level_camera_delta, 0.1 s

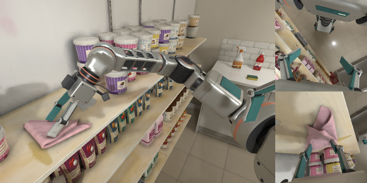R -268 361 427, -62 72 -33, 47 0 -88, 74. L 245 224 201, 0 100 0, 23 0 -97, 144. Camera 1713, 0 49 87, 100 -1 0

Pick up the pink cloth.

R500510500
